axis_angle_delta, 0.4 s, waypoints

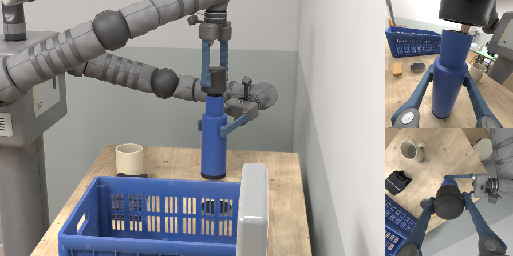R 592 62 1203, 0 0 -100, 42 91 0, 71. L 591 59 1055, -49 -85 -18, -87 50 0, 70. Camera 880 -1697 1656, -19 93 -32, 98 20 0

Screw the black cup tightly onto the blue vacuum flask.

right position: 0.2 0.0 -1.7; rotation: 0.20 -0.20 0.96 2.0; gripper: 6.1
left position: 0.0 0.0 -0.1; gripper: 6.1
